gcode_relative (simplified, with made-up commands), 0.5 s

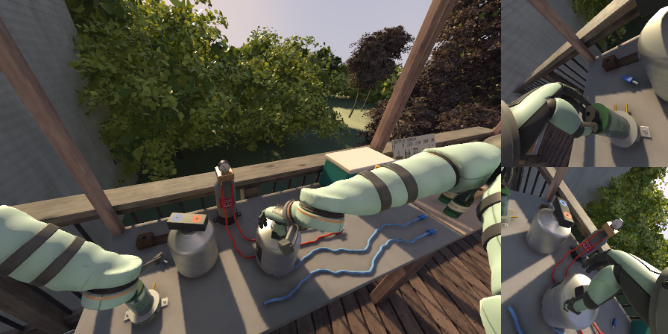R 379 -142 272, 0 0 -100, 93 36 0, 63, tips 12 1 104, 20 77 105, 5 77 106. L 383 249 154, 0 0 -100, -67 -75 0, 28, tips 11 -19 104, 20 -60 105, 5 -59 105. Base. Camera 112 -19 665, 83 -19 -53, -21 -98 1

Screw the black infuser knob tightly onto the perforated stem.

T1 G91 G1 X0.3 Y-0.3 Z-0.1 A0.0 B0.0 C0.0 S63.3
T2 G91 G1 X-0.5 Y-3.0 Z0.1 A0.1 B-0.1 C57.3 S34.5
T2 M100 (thumb) 0.6 3.2 -1.0
T2 M100 (index) -0.1 -1.6 0.0
T2 M100 (middle) 0.9 -2.3 0.0
